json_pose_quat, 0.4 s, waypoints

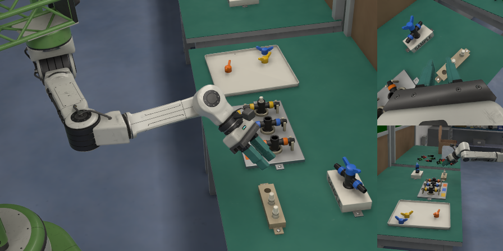R 603 -690 928, 30 -69 -66, -92 -39 0, 30. Base. Camera -158 -1506 1886, 43 68 -60, 80 -59 -8
{"arm": {"position": [0.603, -0.690, 0.928], "rotation": [0.226, 0.760, -0.503, 0.344], "gripper": 0.030}, "base": [0.000, 0.000, 0.000]}

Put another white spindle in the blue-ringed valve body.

{"arm": {"position": [0.573, -0.724, 0.894], "rotation": [0.240, 0.745, -0.524, 0.337]}}
